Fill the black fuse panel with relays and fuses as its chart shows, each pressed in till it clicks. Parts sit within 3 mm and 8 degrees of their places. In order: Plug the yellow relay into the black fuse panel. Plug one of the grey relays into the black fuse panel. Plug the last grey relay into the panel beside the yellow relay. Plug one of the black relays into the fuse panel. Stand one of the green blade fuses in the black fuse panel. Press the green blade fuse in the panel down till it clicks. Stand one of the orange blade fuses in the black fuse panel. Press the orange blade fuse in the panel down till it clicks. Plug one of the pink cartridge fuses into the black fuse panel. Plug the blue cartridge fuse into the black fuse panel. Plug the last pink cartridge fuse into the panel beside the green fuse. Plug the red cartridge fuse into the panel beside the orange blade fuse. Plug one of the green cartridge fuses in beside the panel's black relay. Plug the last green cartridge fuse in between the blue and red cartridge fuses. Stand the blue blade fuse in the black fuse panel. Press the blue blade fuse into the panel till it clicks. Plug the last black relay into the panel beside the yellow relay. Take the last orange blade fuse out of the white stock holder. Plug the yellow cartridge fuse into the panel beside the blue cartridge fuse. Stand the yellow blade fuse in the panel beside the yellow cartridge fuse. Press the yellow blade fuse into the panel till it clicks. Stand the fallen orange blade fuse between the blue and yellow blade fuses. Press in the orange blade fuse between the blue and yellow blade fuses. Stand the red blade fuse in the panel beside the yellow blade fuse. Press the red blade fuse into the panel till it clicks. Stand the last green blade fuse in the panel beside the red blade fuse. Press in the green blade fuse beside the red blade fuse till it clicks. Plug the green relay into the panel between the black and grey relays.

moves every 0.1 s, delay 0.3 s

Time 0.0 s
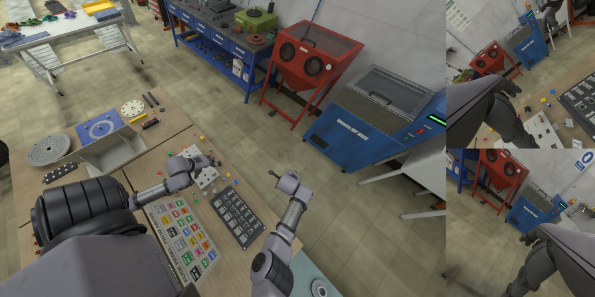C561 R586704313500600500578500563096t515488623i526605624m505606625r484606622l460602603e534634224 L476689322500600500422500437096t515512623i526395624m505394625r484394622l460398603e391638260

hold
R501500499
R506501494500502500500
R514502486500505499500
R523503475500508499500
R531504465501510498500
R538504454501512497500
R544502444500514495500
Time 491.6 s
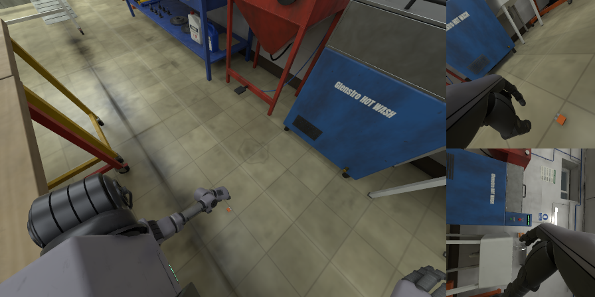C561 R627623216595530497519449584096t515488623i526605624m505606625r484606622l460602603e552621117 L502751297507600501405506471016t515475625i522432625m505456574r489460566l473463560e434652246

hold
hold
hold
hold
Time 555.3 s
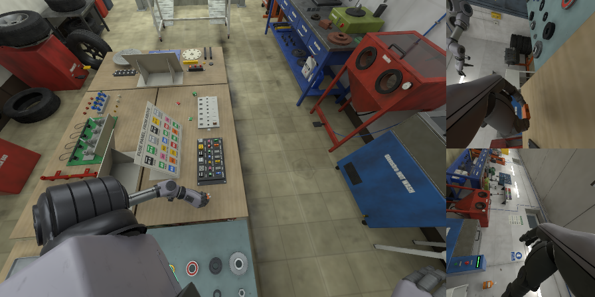C560 R624625214595530497519448584096t515488623i526605624m505606625r484606622l460602603e548624116 L473717291560571538436513576013t513472624i522434626m505455563r488457556l472460551e379632258

L505493519484493506500
L506492519484493506500
L506492519484493507500t504487497
L506492519484493507500
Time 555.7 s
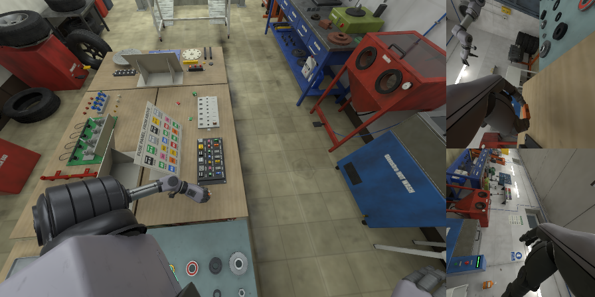C560 R624625214595530497519448584096t515488623i526605624m505606625r484606622l460602603e548624116 L475716296553579529431521569013t513472624i522434626m505455563r488457556l472460551e380633264

L507492519484492507500
L507492518484492507500
L507491518484492508500
L506491519484492508500
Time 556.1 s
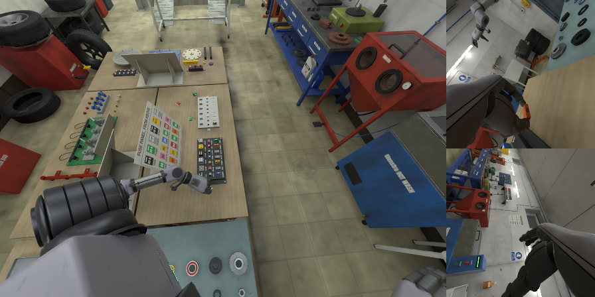C560 R624625214595530497519449584096t515488623i526605624m505606625r484606622l460602603e548624116 L477713303544588516423528558013t514472624i522434626m505455563r488457556l472460551e382633274

L506491519485492508500
L506492518485492508500
L506492518485491508500
L506492518486491508500
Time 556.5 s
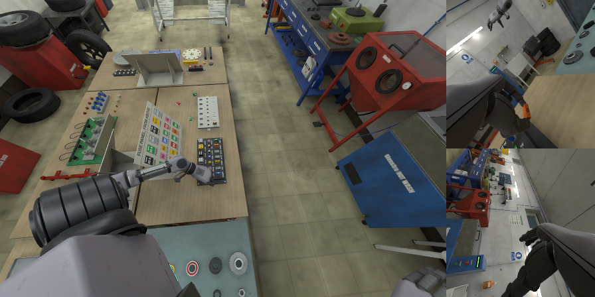C560 R624625214595530497519448584096t515488623i526605624m505606625r484606622l460602603e548624116 L479710310533594499414530541013t514472624i522434626m505455563r488457556l472460551e386634282

L506492519486492509500
L506493519485492509500
L506494519485491509500
L506495519486491509500
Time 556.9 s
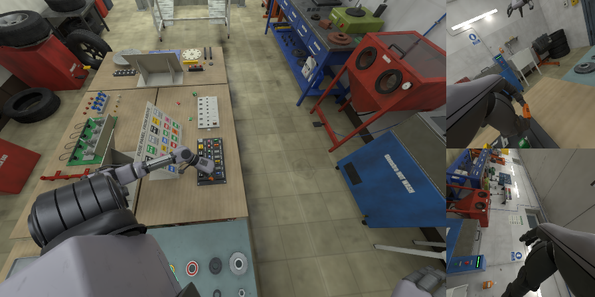C560 R624625214595530497519448584096t515488623i526605624m505606625r484606622l460602603e548624116 L481706317523596481407527524013t514472624i522434626m505455563r488457556l472460551e391634289

L507497519486491509500
L507499519486491509500
L507500520486490509500
L507501519487490509500
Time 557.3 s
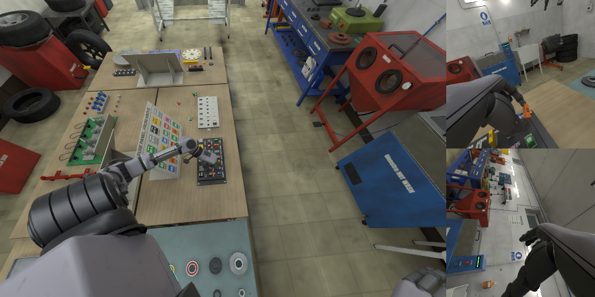C560 R624625214595530497519448584096t515488623i526605624m505606625r484606622l460602603e548624116 L484703325513591461401516505013t514472624i522434626m505455563r488457556l472460551e398636295

L508504519487491509500
L508507518487491508500
L507512517488491508500t502486496i499514496
L504516513490493507500t502487496i499513496
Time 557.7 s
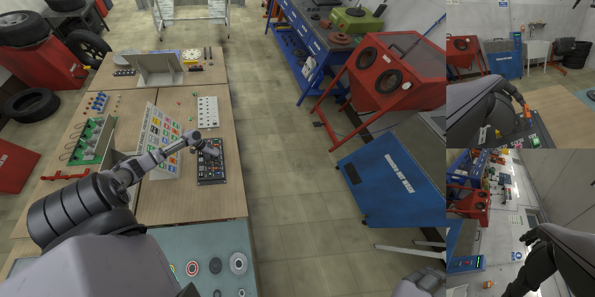C560 R624625214595530497519448584096t515488623i526605624m505606625r484606622l460602603e548624116 L486702332509584446401504491013t514472624i522434626m505455563r488457556l472460551e408639300

L503518507494496504500t503486496i499514496
L501518503t503484495i498516494
L500515500t504481494i499519493
L500511500t503487497i499512497m500500499
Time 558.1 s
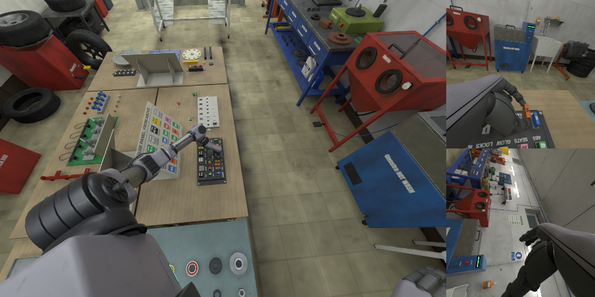C560 R624625214595530497519448584096t515488623i526605624m505606625r484606622l460602603e548624116 L489707339507572431403488478012t514471624i522434626m505455563r488457556l472460551e422641304

L500506500
hold
Lt503488497i499513496
hold
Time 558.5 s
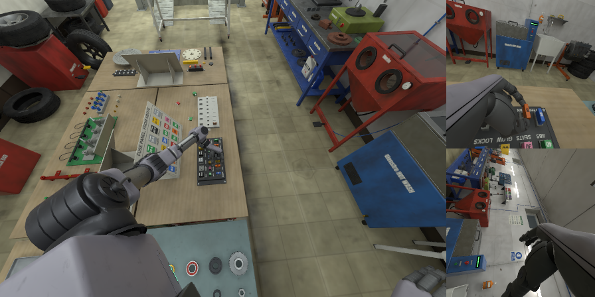C560 R624625214595530497519449584096t515488623i526605624m505606625r484606622l460602603e548624116 L490713339507571430404486477012t514472624i522434626m505455563r488457556l472460551e428641305

hold
hold
hold
L500501501500501499500
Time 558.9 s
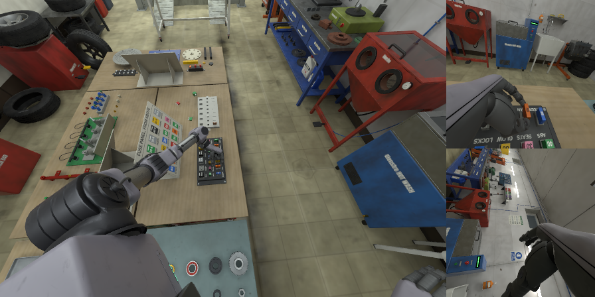C560 R624625214595530497519448584096t515488623i526605624m505606625r484606622l460602603e548624116 L490714339507571430404486477013t514472624i522433626m505455562r488457556l472460551e428642305

L500502501499502498500
L501503501
L500505500
L500506499
L499506499
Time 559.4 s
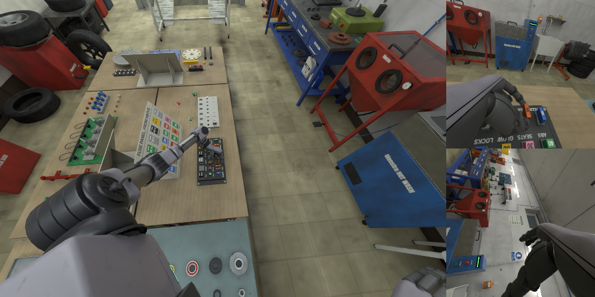C560 R624625214595530497519449584096t515488623i526605624m505606625r484606622l460602603e548624116 L490714340507571430403488478013t514472624i522433626m505455562r488457556l472460551e430641306

L500504499
L499504498t502486496i499514496
Lt502483495i499516495
Lt502481494i498519494
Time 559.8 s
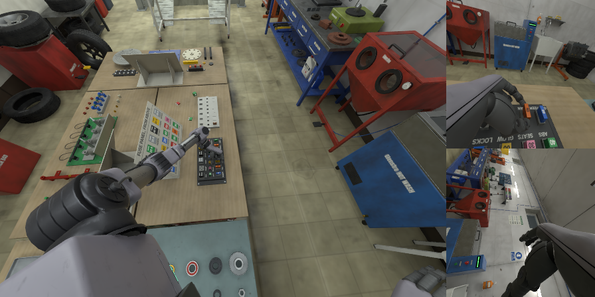C560 R624625214595530497519448584096t515488623i526605624m505606625r484606622l460602603e548624116 L490716339507571429403488479013t515472624i522434626m505455562r488457556l472460551e432641306

Lt503479493i498521493
Lt504476492i498523491
Lt504473490i498527489
L500503498t505472489i498528488
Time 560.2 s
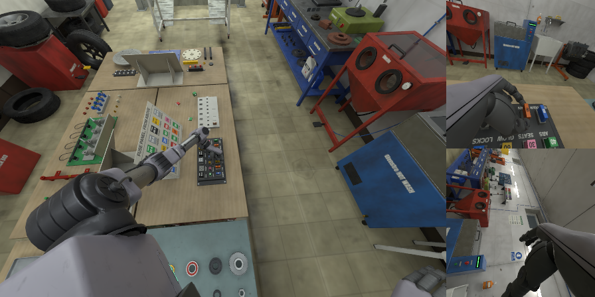C560 R624625214595530497519448583096t515488623i526605624m505606625r484606622l460602603e548624116 L490716339507571430403488479012t514471624i522434626m505455562r488457556l472460551e432641306

L500504497t505472489
L500505497
L499505497
L499505497
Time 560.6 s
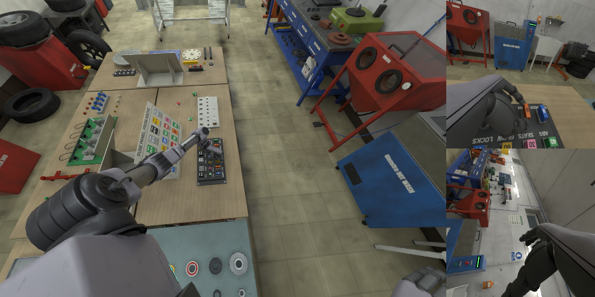C560 R624625214595530497519448583096t515488623i526605624m505606625r484606622l460602603e548624116 L490716339507571430403488479011t513471624i522434626m505455562r488457556l472460551e432641306

Lt504479493i498521492
Lt501493498i499508498
L500504497t500501500i500499500
L500503498
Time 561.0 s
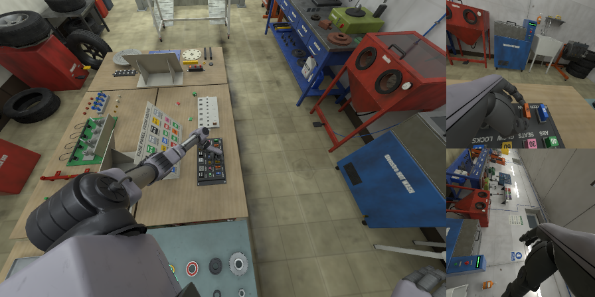C560 R624625214595530497519448583096t515488623i526605624m505606625r484606622l460602603e548624116 L490717339507571430403488479011t513470624i522434626m505455562r488457556l472460551e433641306

L500501499
L500501500500500500500t500500499i500499500
L500499500501500500500t500502500i500497500
L500493500507500501500t501506500i501495500m500502503r500501503l500501502
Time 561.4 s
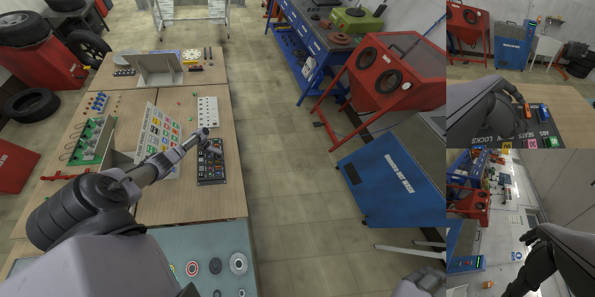C560 R624625214595530497519448583096t515488623i526605624m505606625r484606622l460602603e548624116 L490717339507571430403488479014t513473624i522432626m505455562r488457556l472460551e433641306

L500486498514500502500i500497500m500502507r500501505l501502505
L500482497517500502500m500501509r500501505l501502506
L502483496517500501500t501501501i500501500r500501505l500501505
L506488498517500501500m500500505r500501504l500500503
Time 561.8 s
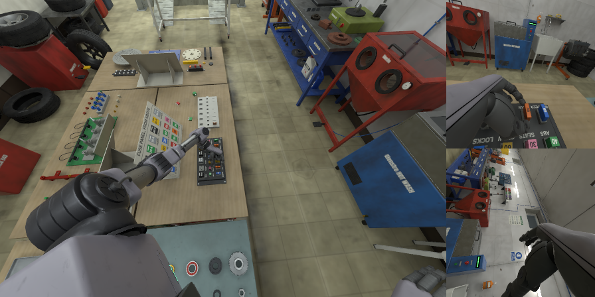C560 R624625214595530497519448584096t515488623i526605624m505606625r484606622l460602603e548624116 L490717339507572431403488478017t513474624i523430626m505455562r488457556l472460551e430642305

L509495498517500501500t501499500m500500503r500501504l500500502
L511498498517500502500
L510499497518500502500
L510499498518500502500
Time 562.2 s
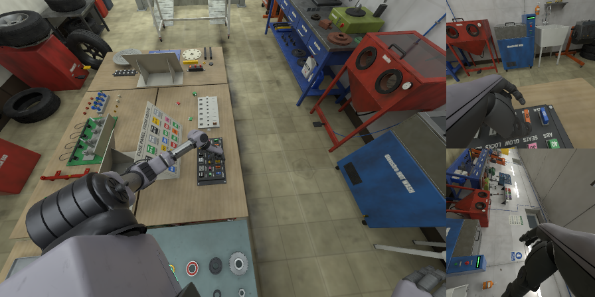C560 R624625214595530497519448584096t515488623i526605624m505606625r484606622l460602603e548624116 L490710339504588453403492476022t514479625i523429626m505457572r489459563l473462558e416644297

L509499498518500501500
L506501498517500501500
L502502497516500502500
L501504498511500502500
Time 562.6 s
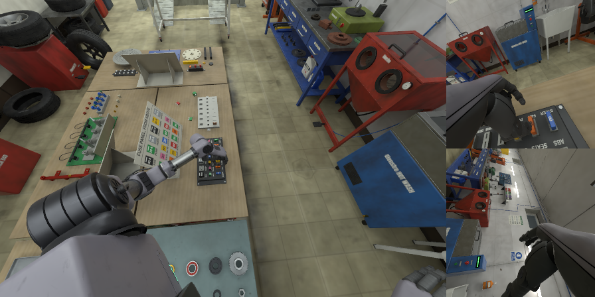C560 R624625214595530497519448584096t515488623i526605624m505606625r484606622l460602603e548624116 L494710340502597475403495474020t515478624i523429626m505457574r489459566l473462559e416648288

L501504499
L500504500
L499503499
L498503498
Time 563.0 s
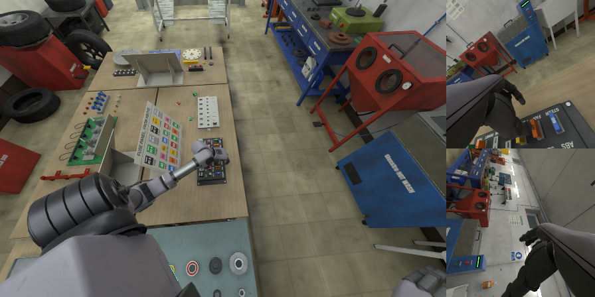C560 R624625214595530497519449584096t515488623i526605624m505606625r484606622l460602603e548624116 L496711339500600499404500474020t515478624i523429626m505457574r489459566l473462559e417651278

L498503498
hold
hold
L500504499t500502501
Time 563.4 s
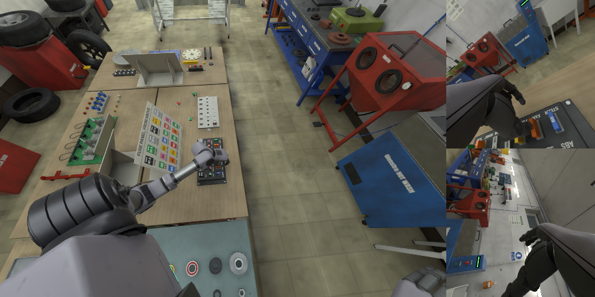C560 R624625214595530497519448584096t515488623i526605624m505606625r484606622l460602603e548624116 L496712339500600500404500474020t515478624i523429626m505457574r489459566l473462559e417651277

L500505500
L499507499t500502501
L498508497
L497509496
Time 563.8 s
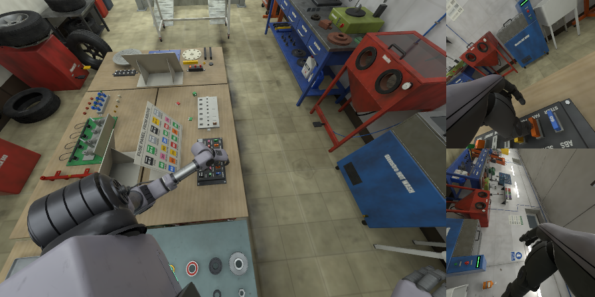C560 R624625214595530497519448583096t515488623i526605624m505606625r484606622l460602603e548624116 L496712339500600500404500474020t515477624i523429626m505457574r489459566l473462559e418652277

L498509497
L498509497
L497510496
Lt501499501
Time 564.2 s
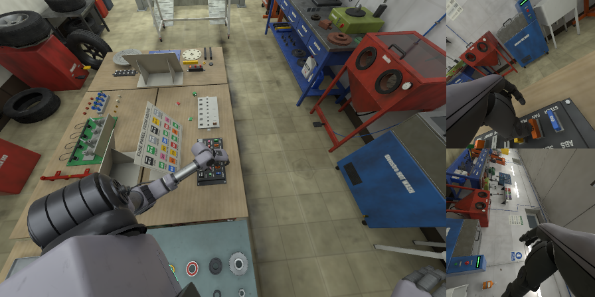C560 R624625214595530497519448583096t515488623i526605624m505606625r484606622l460602603e548624116 L496712339499600500403499474022t514480625i523429626m505457574r489459566l473462559e418652277

L497509497t501501501
L497509497
L497510496
Lt500503500
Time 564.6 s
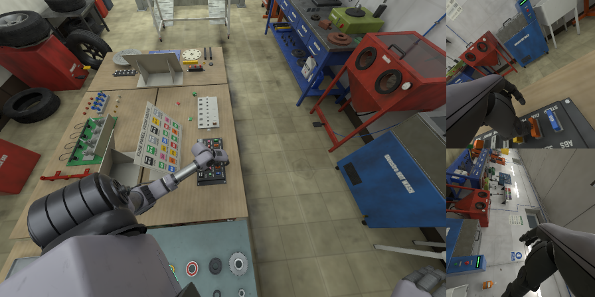C560 R624625214595530497519448583096t515488623i526605624m505606625r484606622l460602603e548624116 L496713339499600500403499474019t515477624i523429626m505457574r489459566l473462559e418652276

Lt500504500
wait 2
L498504498t500505501
L499498500
L500491501
L500485502
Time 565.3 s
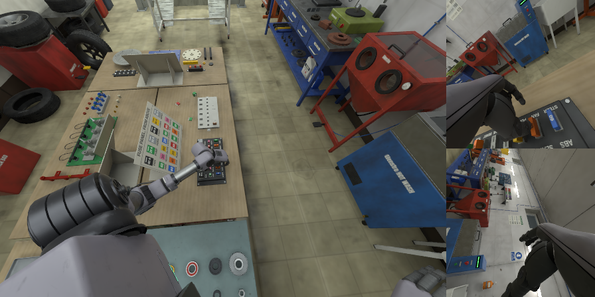C560 R624625214595530497519448583096t515488623i526605624m505606625r484606622l460602603e548624116 L496713339499600500403499474019t515476624i523429626m505457574r489459566l473462559e418652276

L500482501t500499500
L500482499t500498500
L500488500t500497500
hold
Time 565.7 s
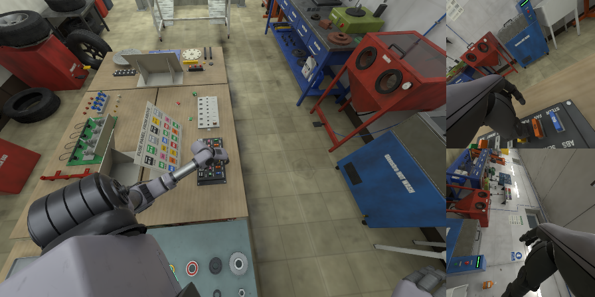C560 R624625214595530497519448584096t515488623i526605624m505606625r484606622l460602603e548624116 L496710340499600500404499474023t515481625i523429626m505457574r489459566l473462559e417651278

L500500500t500499500
hold
hold
hold
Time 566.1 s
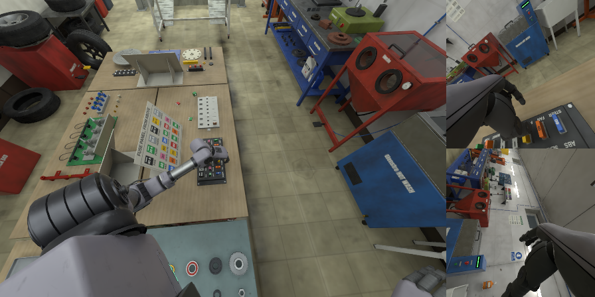C560 R624625214595530497519448584096t515488623i526605624m505606625r484606622l460602603e548624116 L496705339500600500404500474021t515478625i523429626m505457574r489459566l473462559e415650279

B502501501
B507504503
B514508506
B521512509
B528516512
B535520516
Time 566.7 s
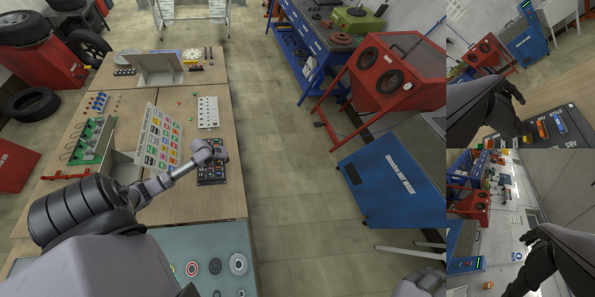C561 R635627218595530499517449584096t515488623i526605624m505606625r484606622l460602603e562626117 L504707340500600499404500471021t515478625i523429626m505457574r489459566l473462559e424652277

B541524519
B547528521
B551530523
B555533525
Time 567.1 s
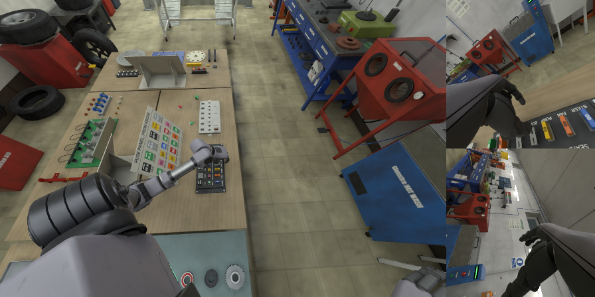C562 R628624215595530497519449584096t515488623i526605624m505606625r484606622l460602603e551623114 L498704340500600500404500473021t515478625i523429626m505457574r489459566l473462559e417649277

B558534526
B561536528
B562537529
B564538529
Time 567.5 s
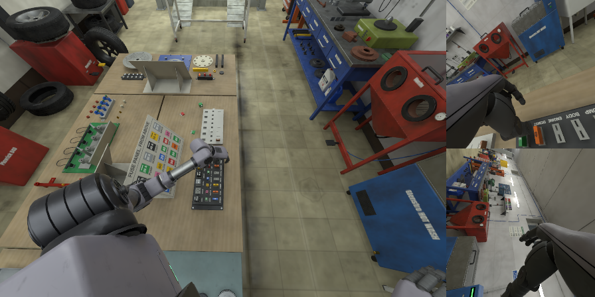C561 R629624218595530499518448584096t515488623i526605624m505606625r484606622l460602603e555623119 L498703341500600500404500472021t515478625i523429626m505457574r489459566l473462559e418649279

B563538528
B562537528
B560536528
B557534526
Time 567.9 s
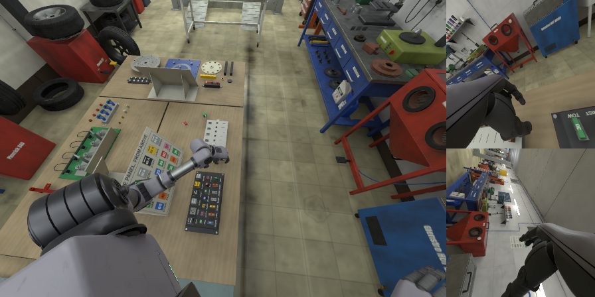C561 R626619221595530497519448584096t515488623i526605624m505606625r484606622l460602603e548618118 L496699346500600500404500473021t515478625i523429626m505457574r489459566l473462559e415644281

B554532525
B550529523
B545526521
B540523518
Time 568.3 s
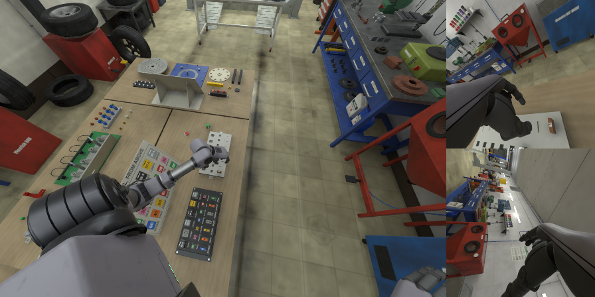C561 R627623218595530498518448584096t515488623i526605624m505606625r484606622l460602603e552622115 L497702341500600500404500472021t515478625i523429626m505457574r489459566l473462559e416648276

B533519515
B527516512
B520512509
B512507505
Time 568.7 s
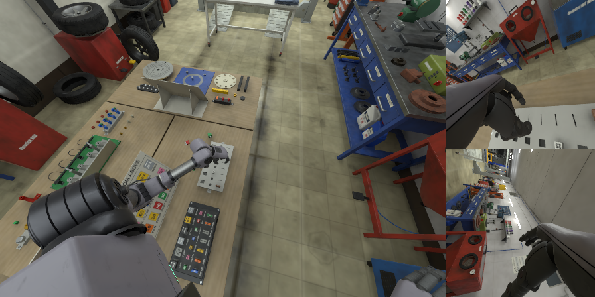C561 R632624215595530498518448584096t515488623i526605624m505606625r484606622l460602603e556623113 L501704339500600500404500472021t515478625i523429626m505457574r489459566l473462559e421650275

hold
hold
hold
hold
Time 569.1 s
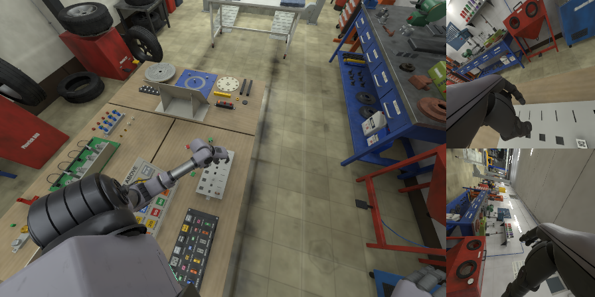C561 R630624214595530498518448584096t515488623i526605624m505606625r484606622l460602603e555623115 L500704339500600500404500473021t515478625i523429626m505457574r489459566l473462559e420649276

hold
hold
L496501503500496500500t500501500i500499500
L491502507500491501500t500502500i500498500
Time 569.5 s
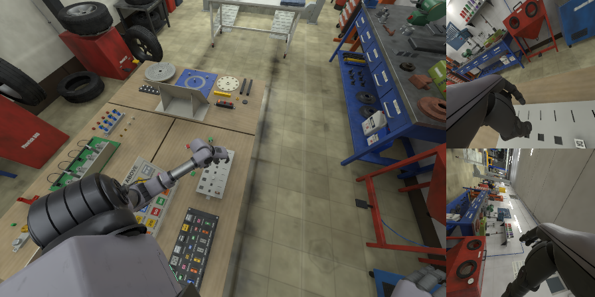C561 R630624214595530498518448584096t515488623i526605624m505606625r484606622l460602603e555623115 L500704338500600500404500473021t515478625i523429626m505457574r489459566l473462559e420649277

L485503511499486502500
L483503514499483501500
L480504516499481501500
L480504516500481502500
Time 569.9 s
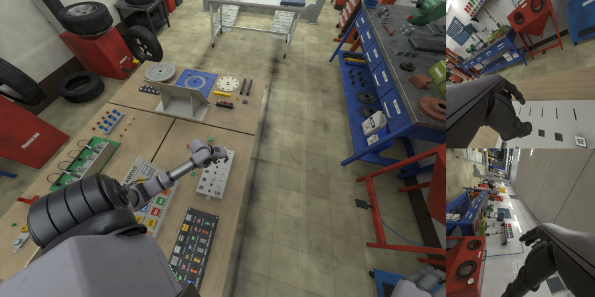C561 R630624214595530498518449584096t515488623i526605624m505606625r484606622l460602603e555623115 L498704340499600499406499465022t515479625i523427626m505457574r489459566l473462559e419649276

L480504515500482502500
L481504515500482501500
L479504515500481501500
L479504515500481501500
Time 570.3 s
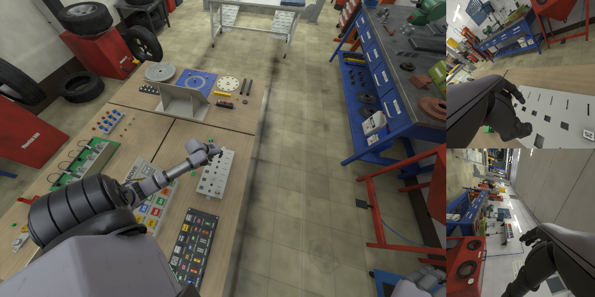C561 R630624214595530498518448584096t515488623i526605624m505606625r484606622l460602603e555623115 L489706347497600497420496441023t515480625i523427626m505457574r489459566l473462559e415647277

L479504515500481501500
L479504515500481501500
L479504515500481501500
L479504515500481501500
